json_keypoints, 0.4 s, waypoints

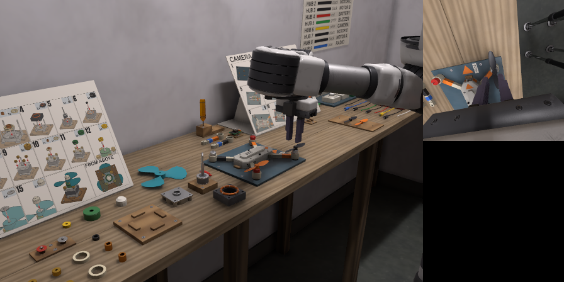R 580 -24 80, 0 1 -100, -100 -1 0, 20. Base. Camera -33 947 504, 65 -67 -36, -71 -70 0
{"arm": {"points": [579.7, -25.1, 199.8, 599.9, -23.9, 79.9, 559.5, -24.5, 79.8]}, "base": [0.0, 0.0, 0.000]}

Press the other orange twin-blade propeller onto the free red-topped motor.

{"arm": {"points": [583.0, -174.9, 199.5, 603.2, -174.0, 79.5, 562.7, -174.2, 79.5]}}
